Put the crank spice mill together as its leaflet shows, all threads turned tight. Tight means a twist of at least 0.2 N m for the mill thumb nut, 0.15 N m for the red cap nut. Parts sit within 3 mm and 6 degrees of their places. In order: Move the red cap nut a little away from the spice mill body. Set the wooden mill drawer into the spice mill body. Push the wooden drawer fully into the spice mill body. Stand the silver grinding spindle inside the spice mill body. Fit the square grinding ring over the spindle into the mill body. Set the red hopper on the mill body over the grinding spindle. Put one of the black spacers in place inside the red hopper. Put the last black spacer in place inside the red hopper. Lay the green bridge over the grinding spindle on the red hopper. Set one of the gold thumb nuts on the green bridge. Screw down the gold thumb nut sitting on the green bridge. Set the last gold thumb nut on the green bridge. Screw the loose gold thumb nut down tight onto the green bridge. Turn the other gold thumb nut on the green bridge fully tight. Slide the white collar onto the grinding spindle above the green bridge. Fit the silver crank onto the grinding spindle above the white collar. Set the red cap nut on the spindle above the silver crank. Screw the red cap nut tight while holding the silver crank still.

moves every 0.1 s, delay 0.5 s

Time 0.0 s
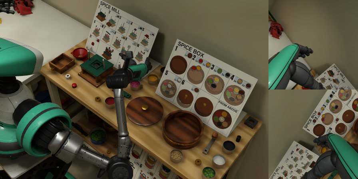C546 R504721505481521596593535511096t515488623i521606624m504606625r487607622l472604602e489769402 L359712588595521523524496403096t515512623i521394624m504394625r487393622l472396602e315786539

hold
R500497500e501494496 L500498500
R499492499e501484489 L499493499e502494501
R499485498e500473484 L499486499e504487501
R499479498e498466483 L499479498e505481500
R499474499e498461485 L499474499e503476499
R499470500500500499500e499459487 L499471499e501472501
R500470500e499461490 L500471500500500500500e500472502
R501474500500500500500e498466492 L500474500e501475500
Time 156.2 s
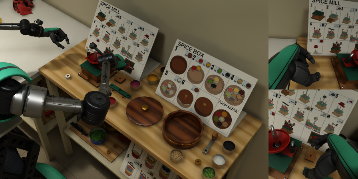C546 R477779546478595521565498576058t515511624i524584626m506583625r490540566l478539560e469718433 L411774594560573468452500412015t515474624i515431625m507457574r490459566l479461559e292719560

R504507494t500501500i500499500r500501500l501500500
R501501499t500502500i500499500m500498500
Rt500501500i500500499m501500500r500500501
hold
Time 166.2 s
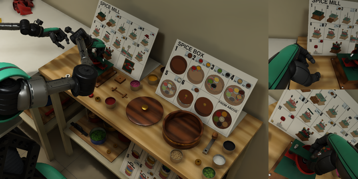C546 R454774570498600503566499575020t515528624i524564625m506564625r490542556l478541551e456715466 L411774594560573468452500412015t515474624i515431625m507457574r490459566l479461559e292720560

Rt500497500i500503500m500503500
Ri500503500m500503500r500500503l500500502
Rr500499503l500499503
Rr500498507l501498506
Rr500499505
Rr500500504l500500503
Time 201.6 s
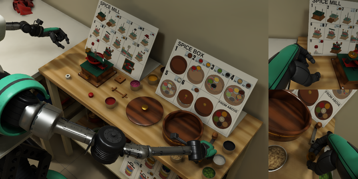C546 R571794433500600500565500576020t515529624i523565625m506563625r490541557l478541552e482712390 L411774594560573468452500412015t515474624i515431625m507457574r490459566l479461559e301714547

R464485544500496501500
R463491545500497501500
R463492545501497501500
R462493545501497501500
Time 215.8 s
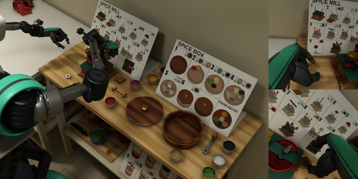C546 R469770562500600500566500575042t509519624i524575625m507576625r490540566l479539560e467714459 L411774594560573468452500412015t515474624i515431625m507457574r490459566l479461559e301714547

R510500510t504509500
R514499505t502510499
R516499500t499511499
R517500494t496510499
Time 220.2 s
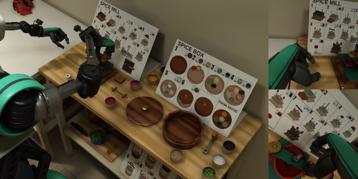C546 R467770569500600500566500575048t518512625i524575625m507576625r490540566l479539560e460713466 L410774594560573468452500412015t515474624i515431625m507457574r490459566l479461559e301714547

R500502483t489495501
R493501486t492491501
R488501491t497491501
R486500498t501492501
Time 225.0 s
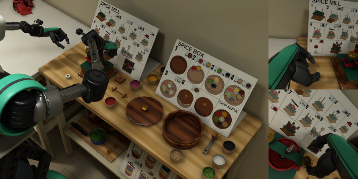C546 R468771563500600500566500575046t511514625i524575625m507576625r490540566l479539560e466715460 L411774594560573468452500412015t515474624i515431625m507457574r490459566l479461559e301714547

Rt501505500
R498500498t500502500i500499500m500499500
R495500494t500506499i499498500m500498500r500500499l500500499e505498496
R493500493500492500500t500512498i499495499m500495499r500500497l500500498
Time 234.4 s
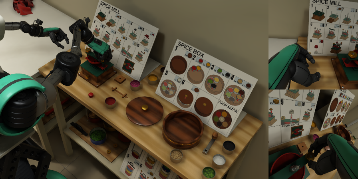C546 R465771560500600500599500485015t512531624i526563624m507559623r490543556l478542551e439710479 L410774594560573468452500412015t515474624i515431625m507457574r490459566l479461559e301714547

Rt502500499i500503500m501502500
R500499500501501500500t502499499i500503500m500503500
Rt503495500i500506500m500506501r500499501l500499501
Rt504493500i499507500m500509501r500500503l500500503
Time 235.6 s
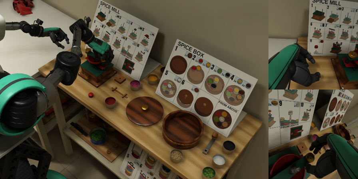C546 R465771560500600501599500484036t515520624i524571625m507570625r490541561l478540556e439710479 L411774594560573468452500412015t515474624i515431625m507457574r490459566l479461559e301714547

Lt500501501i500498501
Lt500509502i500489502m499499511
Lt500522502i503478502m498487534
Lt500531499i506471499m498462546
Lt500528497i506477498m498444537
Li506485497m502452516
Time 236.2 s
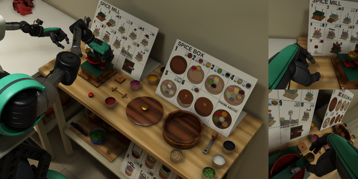C546 R465771560500600501599500484034t515522624i524571626m507571625r490540566l479539559e439710479 L411774594560573468452500412016t515474624i515431625m507457574r490459566l479461559e301714547

Lm502473502
Lm502489499
hold
hold
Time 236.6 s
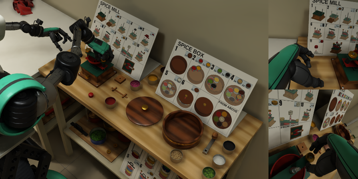C546 R465771560500600501599500484034t515522624i524571626m507571625r490540566l479539559e439710479 L411774594560573468452500412079t515505625i520400626m504422623r490459566l479461559e301714547

R500491500 L506498497501498503500t500491501i500506501m500507500
R501481500 L512496493501496507500t500485501i500511501m500512500
R503474496503497500500e531490491 L519492489502494511500t500485501i500512501m500512500
R506476491505494501500 L522491488503491514500t500488500i500512500m500512500
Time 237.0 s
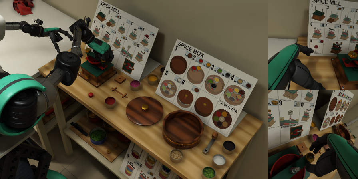C546 R465771560500600501599500484034t515522624i524571626m507571625r490540566l479539559e439710479 L411774594560573468452500412096t515512623i524394624m506394625r490459566l479461559e301714547

R511488483509491502500 L526490488504490515500t500488500i500511500m500512500
R513500480512489504500 L526491488504490515500t500487500i500511500m500512500
R514508478513487504500 L526491488504490515500t500488500i500511500m500512500
R513510478513487504500 L525490488504490515500t500490500i500511500m500512500
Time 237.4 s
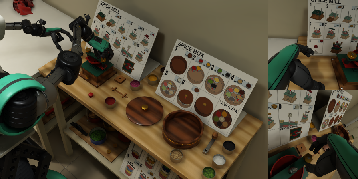C546 R465765560500600502599500485034t515522624i524571626m507571625r490540566l479539559e444708477 L414773592555578471457498410078t515498624i524405626m506404625r490459566l479461559e303713549

R512510479513487503500 L525491488504490515500t500501500i500501500m500501500
R512510479513487503500 L525492488503490515500t501495499i500503499m500503499r500500498l500500499
R513510479513487503500e526507450 L525493488503490516500t500498500i500505500m500504500r500501500l500501500e551499504
R514511478513487504500e523505449 L525493487503491516500t500498500i500503500m500503500
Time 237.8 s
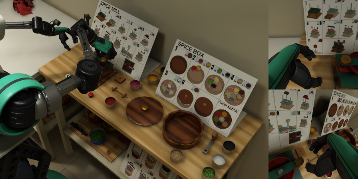C546 R469762554496599514600504497034t515522624i524571626m507571625r490540566l479539559e460709467 L422771588543588481468495405053t515485625i524417626m506418625r490459566l479461559e310716551

R513511479513487504500 L526492487504491516500t500495499i500504499m500504499r500500499l501500499
R513511479514487503500 L525493487504491515500t500499500i500501500m500501500r500500501l501500500
R513510479514487503500 L521492489504492513500t500496500i500503500m500502500r500499500
R513511479513487503500 L516494492503494510500t500502501i500500501m500500501r500500501l500500501
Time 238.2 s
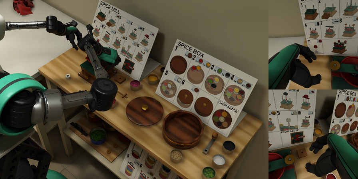C546 R473766547489595530598507516034t515522624i524571626m507571625r490540566l479539559e475715448 L431767584527596491483495402040t515479624i524424625m506424625r490459565l478461559e326719553

R513511479513487504500 L509497496501496506500
R513510480513487503500
R511508483512489503500 Lt500501500
R508506487510492502500
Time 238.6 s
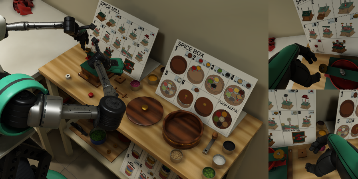C546 R478770539478587544594506535034t515522624i524571626m507571625r490540566l479539559e482717428 L440765580507600498496498400032t515476624i524428625m506429625r490460565l479461559e348717552

R504504492506495501500
L500500500
hold
hold
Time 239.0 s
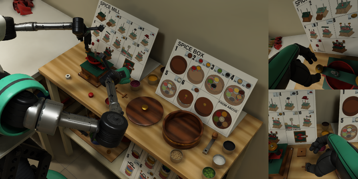C546 R482774531466577553586502552034t515522624i524571626m507571625r490540566l479539559e484718411 L444764578500600500501500400034t515477625i524429626m506429626r490460566l479461560e358716549

L500506500
L500512500
L500517500
L501516501
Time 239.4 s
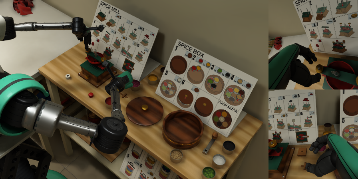C546 R484775528461573556582499557034t515522624i524571626m507571625r490540566l479539559e483718405 L443764578500600500501500400034t515477625i524429626m506429626r490460566l479461560e358716549

L501511500500501500500
L501504500500502500500
hold
hold
hold
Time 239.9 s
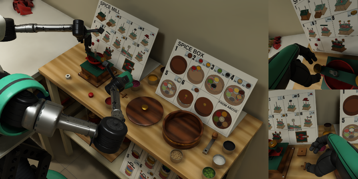C546 R484775528462573556582499557034t515522624i524571626m507571625r490540566l479539559e483718405 L444768579500600500501500400034t515478625i524429626m506429626r490460566l479461560e358718548

Lt500493500i500507500m500506500
Lt500488500i500513500m500512500
Lt500487500i500513500m500513500
Lt500495499i500503499m500502499
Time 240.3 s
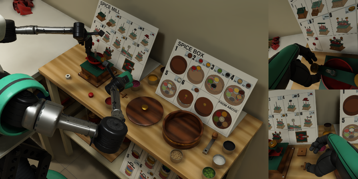C546 R484775528462573556582500557034t515522624i524571626m507571625r490540566l479539559e483718405 L444770579499600500499500400034t515478625i524429626m506429626r490460566l479461560e358718548

Lt502481493i498506496m499507495r500500498l500499498
Lt504467485i497513493m499513491r500500497l501500497
Lt505463482i497517493m499517491r500500497l501500497
Lt504466485m500517493r500500497l501500497
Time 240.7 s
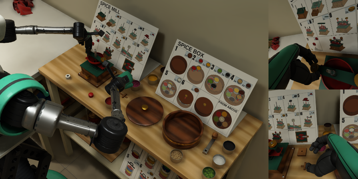C546 R484775528461573556582500557034t515522624i524571626m507571625r490540566l479539559e483718405 L444770579500600500499500400020t515472626i524438627m506436627r490460566l479461560e358718548

L500498501t505464483i497519493m500519492r500500497
Lr500500497l500500498
L500499501500502500500t505466484i498517494m499517492r500500497l500500498
L500499501501507500500t505465484m499518492l500500498
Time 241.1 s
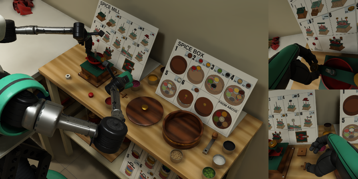C546 R484775528461573556582500557034t515522624i524571626m507571625r490540566l479539559e483718405 L444771578499600500499500400017t515469624i523437625m506436625r490460564l479461557e358719548

L500499500501510499500t505463482i497517493m499518491r500499498l500499498
L501499501500512499500r500499498e489496505
L501499501500512500500l500499499
L501498501500512500500
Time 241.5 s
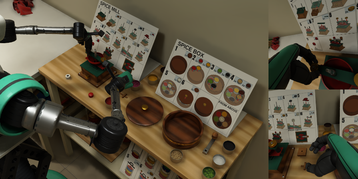C546 R484775528462573556582500557034t515522624i524571626m507571625r490540566l479539559e483718405 L444771578499600500499500400017t515469624i524438625m506436625r490460560l479461554e358719548

L502499500500512500500t502463482i497518493m500517492r499499499l500499499
R501500500 L502498500500512500500
L502498500500512500500
L502499500500512499500t499463482m500516492r500498499
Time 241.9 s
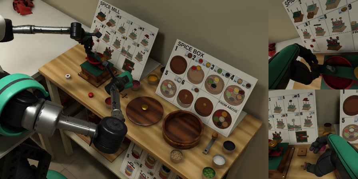C546 R484775528462573556582499557034t515522624i524571626m507571625r490540566l479539559e483718405 L444771578500600500486500401017t517469624i524438625m505437625r491459557l479460552e355718550

L503498500500510499500
hold
hold
Lt497463482
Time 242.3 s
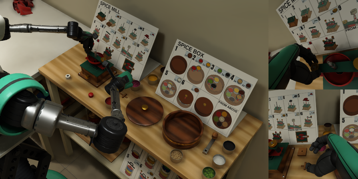C546 R484775528462573556582499557034t515522624i524571626m507571625r490540566l479539559e483718405 L443771579499600500469500405016t519469624i524438625m506438625r490459556l478459551e350717551

hold
L503498500500502500500
L502498500500505500500
L502498500501508499500
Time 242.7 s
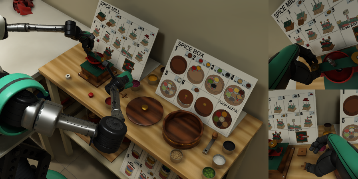C546 R484775528462573556582499557034t515522624i524571626m507571625r490540566l479539559e483718405 L443771579500600500461500408016t519469624i524438625m506438625r490457556l478459551e349717552

L503498500501510499500
L503498500500511499500
hold
Lt497462482i497517494m499515493
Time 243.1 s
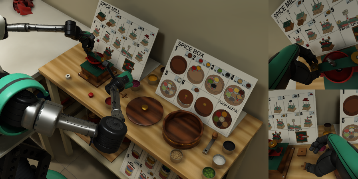C546 R484775528462573556582499557034t515522624i524571626m507571625r490540566l479539559e483718405 L444771579499600500459499409017t518469624i524438625m506438625r490457556l478459551e348717552

hold
L502498500501501500500
hold
hold
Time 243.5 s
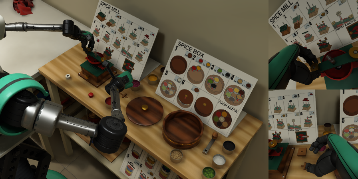C546 R484775528462573556582499557034t515522624i524571626m507571625r490540566l479539559e483718405 L444771579500600500449500414017t518470624i524438625m506438625r490457556l478459551e346717553

L502498501500505500500
L502498501500509500500
L502498501500511499500
L502498501500510499500
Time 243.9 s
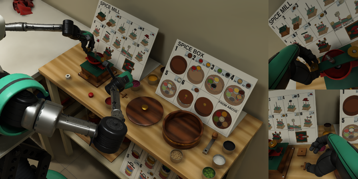C546 R484775528462573556582499557034t515522624i524571626m507571625r490540566l479539559e483718405 L444771578500600500448500414016t516469624i524439625m504437625r490457556l478459551e345717553

hold
L502498501500503500500t497463481m501516492
hold
hold
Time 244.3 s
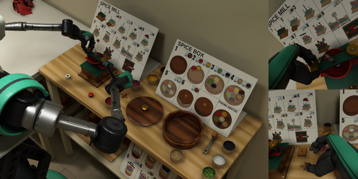C546 R484775528462573556582499557034t515522624i524571626m507571625r490540566l479539559e483718405 L444771578499600500443500418016t516469624i524439625m504437625r490457556l478459551e345717553

L502498501500505500500
L502498501500509500500e497494503
L502498501500511499500
L501498501501510499500
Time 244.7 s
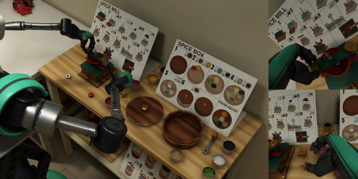C546 R484775528462573556582499557034t515522624i524571626m507571625r490540566l479539559e483718405 L444771578500600500437500422016t515470624i525439625m505437625r490457556l478459551e343716553

L501498501501507499500
L502498501
hold
L502498501500501500500
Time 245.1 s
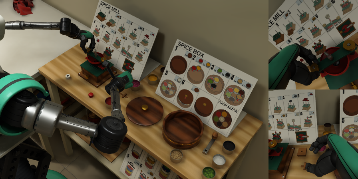C546 R484775528462573556582499557034t515522624i524571626m507571625r490540566l479539559e483718405 L444771578500600500431500428017t515470624i524440625m506437625r490457556l478459551e342715554

hold
hold
Lt500480493i498507497m500508497
Lt502500500i500499500m500501500
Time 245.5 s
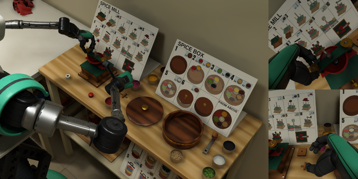C546 R484775528462573556582499557034t515522624i524571626m507571625r490540566l479539559e483718405 L444771578500600501427501432017t514470624i525440625m506437625r490457556l478459551e341715554

Lt502501500i500498500m500499500
Lt501500500i500498500
Lt500500499i500497500m500498499
Lt500500499i500497500m500497500
Lt501505499i500491500m500492500r500502504l500500502
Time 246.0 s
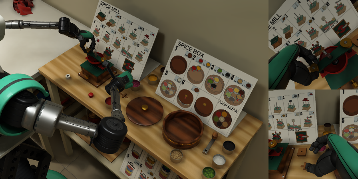C546 R484775528462573556582499557034t515522624i524571626m507571625r490540566l479539559e483718405 L444771578500600501427500432018t513471624i524440625m506437625r490457556l478459551e341715554

Lm500494501r500501504l500501503
Lt501503500r500502507l501502506
Lt500500501
Lt500499501r500500503l500500503
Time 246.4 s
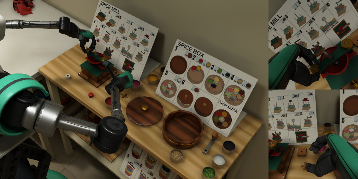C546 R484775528462573556582500557034t515522624i524571626m507571625r490540566l479539559e483718405 L444770578500600501426501432023t514475625i524438625m506436625r490457556l478459551e341715554

Li499500501r500500502l500500502
Lt500499500r500500502l500500502
hold
Lr500500501
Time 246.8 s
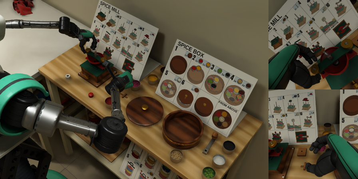C546 R484775528462573556582500557034t515522624i524571626m507571625r490540566l479539559e483718405 L444770579500600501426501432035t515479624i524429625m506429626r490459562l479460556e341715554

hold
L500500500500501500500
L500500500500498500500
L499500500499480500500
L499500499499460500500
L500500499500447500500
L500499499500448500500e542504488
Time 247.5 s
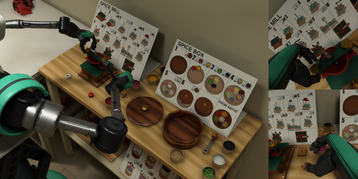C546 R484775528461573556582500557034t515522624i524571626m507571625r490540566l479539559e483718405 L444770578500600501426501432034t515478624i523429626m506429626r490459565l478460559e341715554

L500499499500465501500
L500499500501485501500
hold
hold
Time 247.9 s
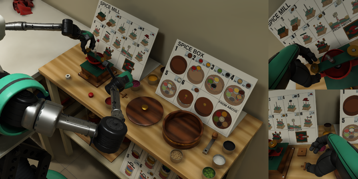C546 R484775528462573556582499557034t515522624i524571626m507571625r490540566l479539559e483718405 L444771578500600499453500412034t515478624i523429626m506429626r490459565l478460559e345716553

L499499500
hold
hold
L499499501
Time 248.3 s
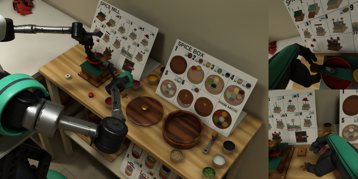C546 R484775528461573556582500557034t515522624i524571626m507571625r490540566l479539559e483718405 L444770578500600500492500400034t515478624i523429626m506429626r490459565l478460559e356718549

L499499502500501500500t500497500i500505500m500503500
Lt500491500i500510500m500509500
L499500501t500488500i500513500m500513500
Lt500488500i500507500m500511500
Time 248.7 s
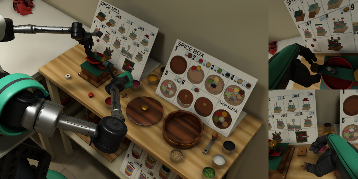C546 R484775528462573556582500557034t515522624i524571626m507571625r490540566l479539559e483718405 L444770578500600500492500400034t515478624i523429626m506429626r490459565l478460559e356718549

Lt500498499i500504499m500501499
Lt502483494i498509496m500506495r500500499l500500499
Lt503470487i497516493m500513492r500500497l500500497
Lt505461482i496521491m499518491l501500497
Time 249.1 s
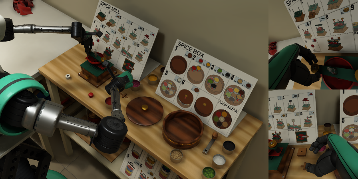C546 R484775528462573556582499557034t515522624i524571626m507571625r490540566l479539559e483718405 L444770579500600500491500400023t515473625i524436626m506435626r490459565l478460559e356717550

Lr500500497
Lr500500497l501499498
Ll500500498
Lr500500497l500500498
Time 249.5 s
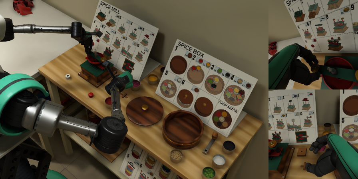C546 R484775528461573556582500557034t515522624i524571626m507571625r490540566l479539559e483718405 L444770579500600500491500400018t514472624i524439626m506438625r490459564l478460558e356717550

L499499501500501500500l500500498
L499499501500504500500r500499497l500499498
L499499501500507500500
L499499501500509500500
